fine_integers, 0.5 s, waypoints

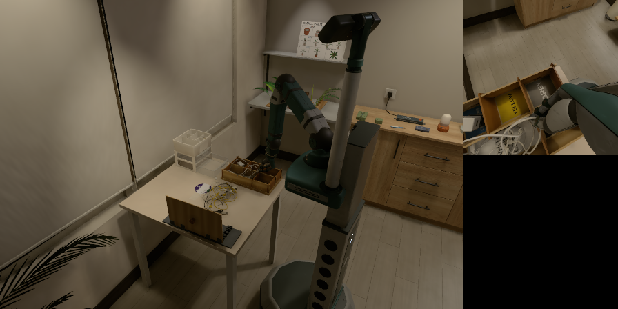R 463 -178 103, 70 21 -69, -54 -47 -70, 0, tips 15 44 124, 24 49 125, 5 48 126. Base. Camera -329 1239 1151, 50 -70 -51, -82 -58 0
46308,-17823,10287,-21690,11636,-7529,0,1534,4410,12385,2387,4947,12534,518,4777,12582,0,0,0

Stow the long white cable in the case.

46299,-17813,10637,-21701,11640,-7531,0,1683,5912,11781,2120,4130,12198,474,3866,12085,7,-2,-3
